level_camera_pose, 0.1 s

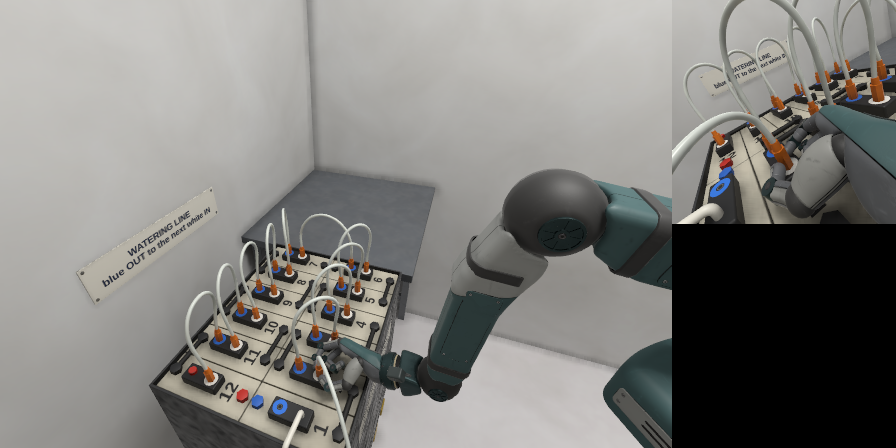R -46 595 368, -87 39 -31, -37 -7 93, 7, tips 21 32 105, 18 63 109, 7 45 63. Base. Camera 1479, 0 54 84, 100 1 0
R489649342413539469463493593007t500500500i500500500m500500500 B500500500

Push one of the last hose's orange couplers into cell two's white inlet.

R489649342413539469463493593019t497490502i499507499m500499509
